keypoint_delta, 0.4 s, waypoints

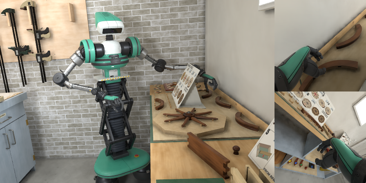R -165 490 1515, 34 91 -24, 90 -39 -20, 26, tips 15 26 124, 24 67 125, 6 67 125, -10 40 66, -21 39 60. L 574 433 1732, 1 96 -28, -89 14 43, 33, tips 15 -23 125, 24 -71 126, 6 -71 126, -10 -40 66, -21 -39 60. Base. Camera 1344, -2 23 97, 100 7 0

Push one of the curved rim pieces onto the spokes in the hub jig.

R500500500504499499496502501t500500500i500500500m500500500r500500499l501500500 L500532499495501500503500496t500501500i500500500r500500500l500500500 B500500500
